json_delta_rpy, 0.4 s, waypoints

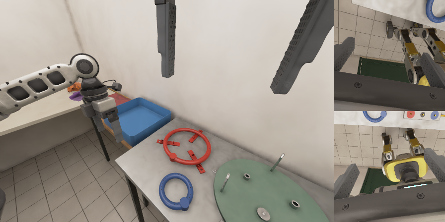R 275 50 1332, 0 0 -100, 0 -100 0, 110. L 323 347 1090, -8 -16 -98, -21 -96 17, 110. Base. Head 25 32. Camera 121 39 1370, 77 37 -53, 43 -90 0

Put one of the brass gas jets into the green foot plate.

{"right": {"position": {"x": 0.3, "y": -0.5, "z": -0.4}}, "left": {"position": {"x": 42.8, "y": -92.3, "z": -24.1}, "rotation": {"roll": 9.2, "pitch": -4.4, "yaw": -18.2}}}
